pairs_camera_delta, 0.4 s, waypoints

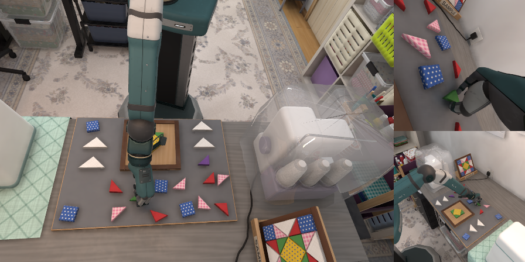R -182 203 744, -43 59 68, 38 80 -45, 11, tips 15 28 124, 16 65 125, 7 44 74. Base. Camera 782, 14 -54 -83

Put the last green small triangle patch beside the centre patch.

position x=+0 y=+0 z=+2 rotation rx=-0.1 ry=-0.3 rz=-0.1 grip=-6 thumb thumb_x=+0 thumb_y=+4 thumb_z=-1 index index_x=+0 index_y=-5 index_z=-2 middle middle_x=+0 middle_y=+0 middle_z=-2 | base forward=+0 left=+0 turn_left=+0.0
